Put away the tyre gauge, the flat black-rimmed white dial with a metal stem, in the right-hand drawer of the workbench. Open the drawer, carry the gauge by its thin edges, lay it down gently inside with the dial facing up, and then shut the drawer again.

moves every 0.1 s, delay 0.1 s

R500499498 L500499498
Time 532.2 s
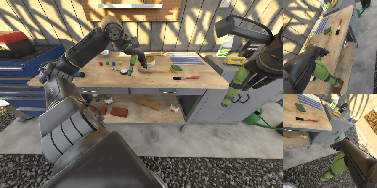C544 R565552302501600500572500569096t515488623i521606624m504606625r487607622l472604602e597520228 L491566364500600501428500431096t515512623i521394624m504394625r487393622l472396602e410556331

L500498498
R500501499
R500504499e499505501 L500498499e499497499
R500506498e499508501 Le498496498
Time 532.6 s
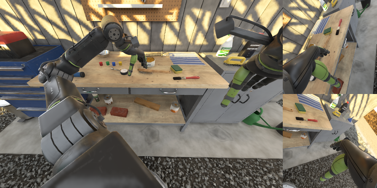C544 R565553302501600500572500569096t515488623i521606624m504606625r487607622l472604602e597520228 L491566364500600501428500431096t515512623i521394624m504394625r487393622l472396602e409554331

R500507498e499509501 Le498496497
R500509498e499510501 Le498495497
R500512498e499512501 L500498499e498495496
R500513499e499514501 Le499496496
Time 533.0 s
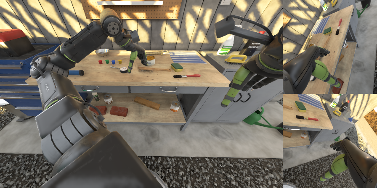C544 R565552302501600500572500569096t515488623i521606624m504606625r487607622l472604602e597519228 L491560364500600501428500431096t515512623i521394624m504394625r487393622l472396602e408546329

R500514499e499516501 Le499497495
R500516499e499517501 Le500497495
R500517498e499518501 Le501499495
R500519498e499519501 Le501500495
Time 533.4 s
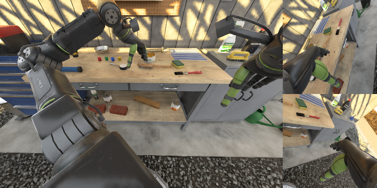C544 R565552302501600500572500569096t515488623i521606624m504606625r487607622l472604602e597520228 L491553364500600501428500431096t515512623i521394624m504394625r487393622l472396602e408538327

R500520498e500520501 Le502501495
R500520499e500520501 L500498499e502502495
R501520499e500520501 Le503503495
R501521499e500520501 Le503504495
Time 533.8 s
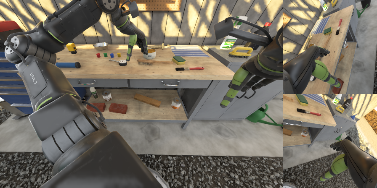C544 R565553302501600500572500569096t515488623i521606624m504606625r487607622l472604602e598519228 L491543364500600501428500431096t515512623i521394624m504394625r487393622l472396602e409528325

R500521499e500520501 Le504505496
R500520499e500520501 Le504505496
R500519499e500519501 Le504505495
R500518499e499519500 Le504506496
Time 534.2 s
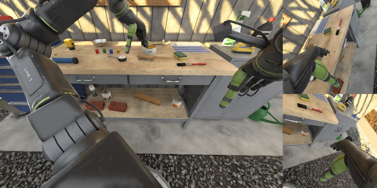C544 R565554302501600500572500569096t515488623i521606624m504606625r487607622l472604602e598520229 L491535364500600501428500431096t515512623i521394624m504394625r487393622l472396602e411522323

R500518499e499519500 Le505507496
R500518499e499519500 L500499500e506507495
R501517499e499520500 Le506507495
R501515499e499519500 Le506508496
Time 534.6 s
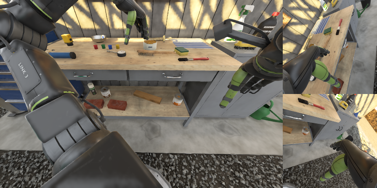C544 R565553302501600500572500569096t515488623i521606624m504606625r487607622l472604602e598520229 L491527364500600501428500431096t515512623i521394624m504394625r487393622l472396602e414516321

R500514499e499517500 Le506507496
R500512499e499514501 Le505506497
R500510499e500511501 Le504505498
R501509499e500509500 L500500499e503505498
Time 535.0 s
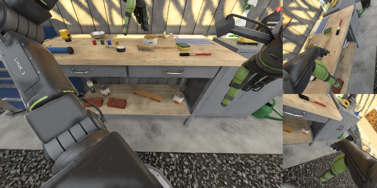C544 R565552302501600500572500569096t515488623i521606624m504606625r487607622l472604602e597519229 L491519364500600501428500431096t515512623i521394624m504394625r487393622l472396602e416511319

R501508499e500508500 Le502504498
R500505499e500506501
R500502499
hold
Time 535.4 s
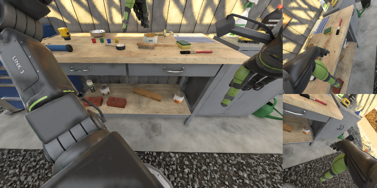C544 R565552302501600500572500569096t515488623i521606624m504606625r487607622l472604602e597520229 L491517364500600501428500431096t515512623i521394624m504394625r487393622l472396602e417510319

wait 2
Li501500500r500505501
Lm501500500r500528499l501515506
Li502500500m502500500r501559478l505546502
Lr502557452l507562477
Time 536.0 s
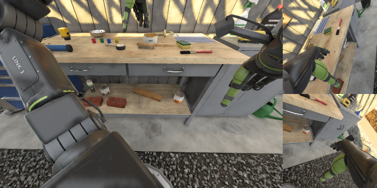C544 R565552302501600500572500569096t515488623i521606624m504606625r487607622l472604602e597520229 L491517364500600501428500431096t515512623i522395624m505394625r486429618l474417609e417510319

Lr503531449l505545453
Lr501507469l502516461
Ll500500480
Ll501500496
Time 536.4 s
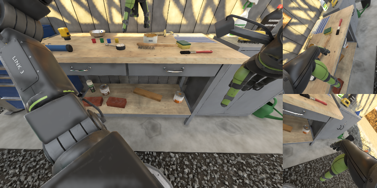C544 R565552302501600500572500569096t515488623i521606624m504606625r487607622l472604602e597520229 L491517364500600501428500431096t515512623i523394624m506394625r490460567l478461562e417510319

R501500500500501501500t500509501i500491501m500491500r500491500l500493504 L500500500t500491501i500508501m500509500l501500497
R501501502500504503500t500512501i500488501m500488500r500488500l500491505e497497501 L497502504t500490501m500510500l501499498
R502502505500507505500t500514501i500487500m500488500r500489500l501491504e495494501 L494503509500499500500i500507501m500505500
R502500507500510506500t500512500i500489500m500488500r500488500l501490504e494493502 L491503512t500497500i500501500m500501500r500499499
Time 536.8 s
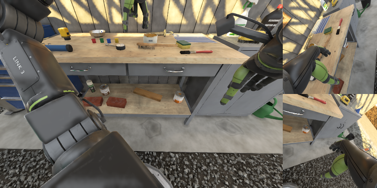C544 R566552303496600500576503565079t515500624i521593625m504595625r488595622l472595607e596519229 L490518367500600501428500431085t515503624i523403625m506402625r490460567l479461560e417511319

R502499508501512508500t500512500i500488500m500488500r500488500l500492502e494495504 L489504515501499500500i501502500m500502500
R503500509501514510500t500512500i500488500m500488500r500488500l500484501e493494504 L487505518501498501500
R503500509500515510500t500511500i500488500m500488500r500488500e493494505 L485505520501498501500
R503500510500514510500t500510500i500493500m500488500r500489500l500490500e494498507 L484505523501498500500
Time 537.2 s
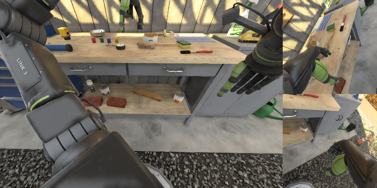C544 R566553307483598502587514548049t515515625i521577625m504579625r488580622l473578609e594516231 L484520375499600502430501429082t515502624i524405626m506404625r490460566l479461560e416514321

R503500510501514511500t500507500i500495500m500495500r500495500 L484506524501497500500
R503501510501515511500t500502500i500496500m500496500r500496500 L484507525501497501500
R502501510501514511500i500499500m500499500 L484506525500497501500
R502502510501514511500t501508498i500495499m500496499 L484506525500496500500
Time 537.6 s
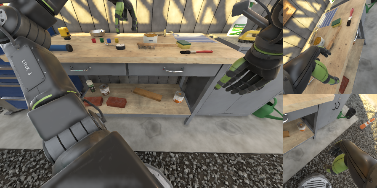C544 R567553313466593510592531526036t515521624i521572625m504572625r488572622l472574609e592518234 L476524388499600502433501425082t515502624i524405626m506404625r490460566l479461560e416516323

R502502509502514511500t500503500i500498500m500499500 L485506525501495500500
R501501509502514511500t499500500i500500501 L485506526501495500500
R502502510502514511500i500502500 L486506526500495500500
R501502511503514511500t500498500i500501500 L486506526500494500500
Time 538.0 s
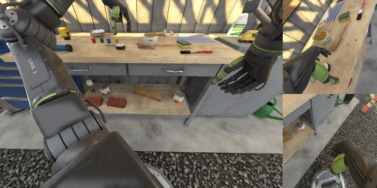C544 R567554318455587520590544509033t515523624i521571626m504571625r488572622l472574609e592521237 L470527398499600502438501421082t515502624i524405626m506404625r490460566l479461560e419517325

R501502511503513511500 L487506526500493500500
R501503510503513512500 L487506526500493500500
R501504510503513512500 L488505525500493500500
R500504510504513512500 L490504523500493500500
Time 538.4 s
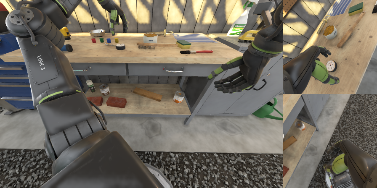C544 R567555323446577534581559494034t515522624i521571626m504571625r488572622l472574609e593525238 L464530410499600501447500415082t515502624i524405626m506404625r490460566l479461560e425516329

R499504511504513512500 L493504519500494500500
R500505511504513512500 L494503516500495500500
R499505511505513511500 L495502512500496500500
R498506511506513511500 L496501509500497499500
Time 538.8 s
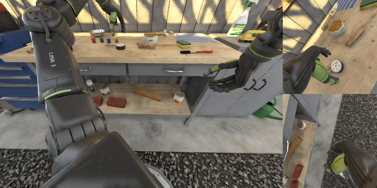C544 R566557330442564550567573484034t515522624i521571626m504571625r488572622l472574609e595529239 L461532418499600500454500411082t515502624i524405626m506404625r490460566l479461560e431516332

R498506511506512512500 L497500505501498499500
R498507512507512512500 L499499501501499500500
R497507512507512511500
R496508513508512512500
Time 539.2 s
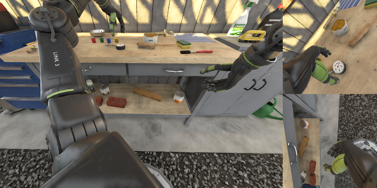C544 R565560336443548567549585481034t515522624i521571626m504571625r488572622l472574609e598535238 L461532420500600500456500410082t515502624i524405626m506404625r490460566l479461560e433516333

R496509513508511511500
R497510513509511511500
R496510513510511511500
R495511514510511510500
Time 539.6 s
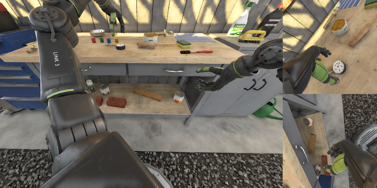C544 R563565344450526583529595487034t515522624i521571626m504571625r488572622l472574609e600543237 L461532420500600500455500410082t515502624i524405626m506404625r490460566l479461560e433516333

R495512514510511510500
R494513515511510510500
R494514515512510509500
R493515515513510509500
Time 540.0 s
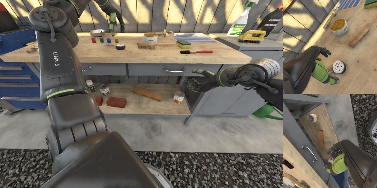C544 R561570351461507592515599499034t515522624i521571626m504571625r488572622l472574609e601551238 L461532420500600500455500410082t515502624i524405626m506404625r490460566l479461560e433516333

R492514515513509508500
R492515515513509508500
R492515514513509507500
R493514513512508506500
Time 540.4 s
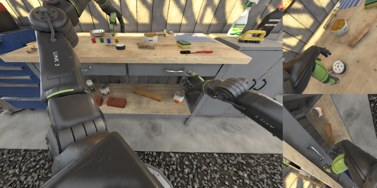C544 R558577359475482595504598519034t515522624i521571626m504571625r488572622l472574609e599562241 L461533420500600500455500410082t515502624i524405626m506404625r490460566l479461560e433516333

R494511510511506505500
R496508507508505503500
R498504504505503502500
R500501501502502501500
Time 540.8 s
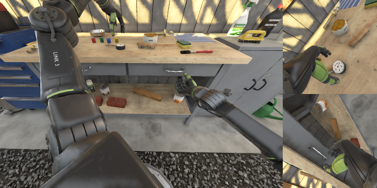C544 R556580362482471594501596529034t515522624i521571626m504571625r488572622l472574609e595574243 L461532420500600500455500410082t515502624i524405626m506404625r490460566l479461560e433516333

hold
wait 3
L500498498
R499497498 L500497497
hold
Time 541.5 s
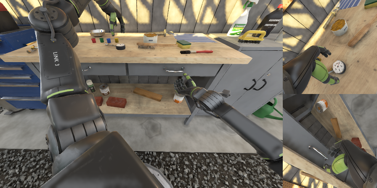C544 R556580362482472594501596529034t515522624i521571626m504571625r488572622l472574609e594575243 L461532420500600500455500410082t515502624i524405626m506404625r490460566l479461560e433516333

hold
hold
R502501509 L500509501
R503503520 L500519504
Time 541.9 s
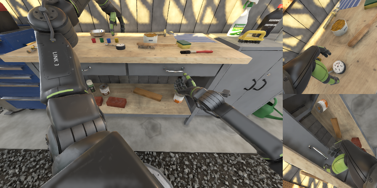C544 R557580364482471594501596529034t515522624i521571626m504571625r488572622l472574609e593575244 L461534420500600500455500410082t515502624i524405626m506404625r490460566l479461560e432516333

R502505530 L499524505
R503506534 L499525503
R503504531 L500523501500500500500
R502502527 L500522499t500493500i500505500m500506500
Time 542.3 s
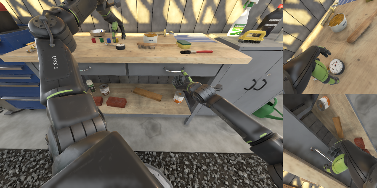C544 R558583378482471594501596529034t515522624i521571626m504571625r488572622l472574609e584571253 L461545422500600500456500410082t515502624i524405626m506404625r490460566l479461560e427522333

R501500525 L500519498t500487500i500511500m500512500
R501499525t500505500i500494500m500495500r500495500l500496500 L500516498t500487500i500511500m500512500
R501497521 L500508498t500488500i500511500m500512500
R501498516i500494500m500495500r500495500l500496500 Lt500497500i499501500m500502500
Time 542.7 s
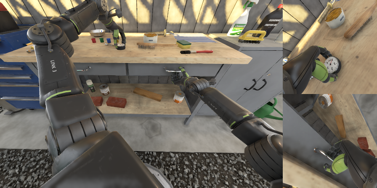C544 R559583389482471594501596529027t515525624i521567626m504567625r488568622l472571609e572566262 L461552422500600500456500410058t515489624i524416626m506417625r490460566l479461560e424525333

R500499508t500504500i500494500m500495500r500495500l500495500 Lt501480497i499508499m500508498r500500498l500500498
Ri500494500m500495500r500495500l500495500 Lt503462491i498516498m500516496r500500497
Rt500504500i500494500m500495500r500494500l500494500 Lt504455487i498522497m500521494r500500497l501500497
Rt500504500i500494500m500495500r500494500l500494500 Lr500500497
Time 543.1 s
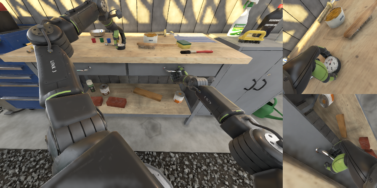C544 R559583392482471594501596529016t515529624i521560626m504561625r488562622l472565610e567566264 L461552422500600500456500410055t516487624i524417625m506417625r490460563l479461557e424525333

Rt500504500i500494500m500495500r500494500l500494500 Lt504455485i498526495m500525493r500500497l501499498
Rt500504500i500493500m500494500r500494500l500494500 Lt503457487i498525496m500524494r500500497l500500498
Rt500504500i500494499m500494499r500494500l500494500 Lt502461489i498522497m500522495r500500497l500500498
Rt500504500i500496499m500494500r500495500l501499499 Lt502465491i498519497m500519495l500500498
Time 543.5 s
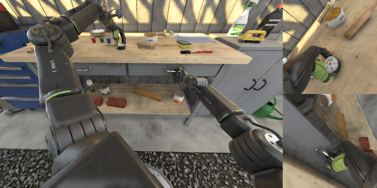C544 R559583392482472594501596529003t515535624i521552626m504553625r487553622l472558610e567566264 L461552422500600500456500410054t515487625i524417625m506418625r490460559l479460554e424525333

Rt500504500l501500499 Lt502470493i498516498m500516496r500499497l500499498
Rt500505500m500498500 Lt501474495i498514499m500514497l500499498
R500497497t499505500 L500498498t501478496i498512499m500512498l500499498
R500496493t499505500 L500491498r500499499
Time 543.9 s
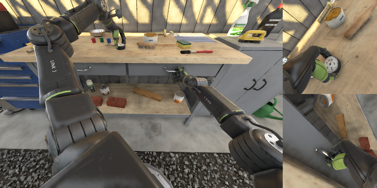C544 R559583392482471594501596529000t515540624i521553626m504550625r487552622l472559609e567566264 L461552422500600500456500410055t515487624i524417626m506418625r490459557l478459552e424525333

R500497486t500504498i499495498m500498499r500498499 L500482498t501477496i499513499l500499499
R500498477t502517492i499487494m500495497r501495498 L501471498t501471494i499515498m500515496r500498499
R499498469t504530483i498477490m501490495r502490496l500499500 L502463495t502467493i498518498m500517496
R499498460t506537476i497471486m501486492r502487494l500498500 L506460489t502465491m500518495
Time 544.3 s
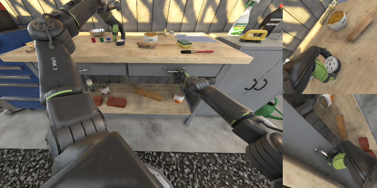C544 R558583384483471594502596529000t516545623i522554626m504550626r487557624l473558609e578565257 L461542421500600500456500410055t515487624i524417625m506418625r490457556l478458551e429520332

R499498452 L511462483
R500497448m500489493l500498500 L521473474t502466492
R500497448m499489493 L529486467m500518496
R500497447i497472486l500498500 L531494463
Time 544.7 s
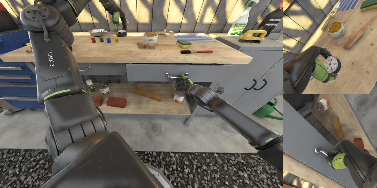C544 R558583366483472594502596529000t515545622i521554626m503548625r487555624l472556609e593573244 L469531412500600500456500410055t515487624i524417626m506418625r490457556l478458551e428514329

R500497446 L533497461t502468493i498517498m500517496
R500497445e523511464 L534498461t502469493i499516498m500516496
R500497447r502489495l501497499e521508464 L534497461t502470494e496491491
R500497450e517507466 L534497461i498515498m500515497
